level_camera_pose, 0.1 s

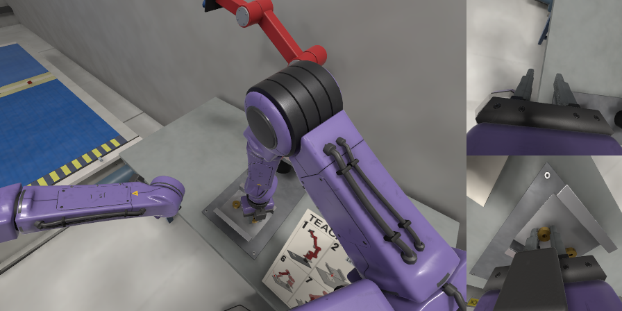R 74 675 317, 0 100 0, -98 0 -20, 25. L -212 581 328, -28 86 43, 65 -16 74, 42. Base. Head -18 48. Camera 746, 0 74 67, 100 0 0
R518669329500600500402500480025 L447645332472586543565484574042 B500500500 E500500

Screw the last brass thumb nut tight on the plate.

R519669329500600500402500479037 E501500
